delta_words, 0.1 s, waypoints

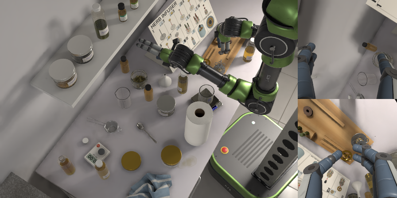R 291 1458 1104, 1 100 -3, 24 -3 -97, 21, tips 0 -20 146, 12 19 147, -12 18 147. L -53 1283 970, -73 36 59, 50 86 10, 126, tips 0 75 145, 12 -74 147, -12 -74 147. Base. Camera 1588, -4 87 49, 100 5 0

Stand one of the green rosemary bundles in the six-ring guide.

R down 4 away 15 tipaway 0 open 1t500500500i500499500m500499500 L right 0 tipaway 0 B500499500
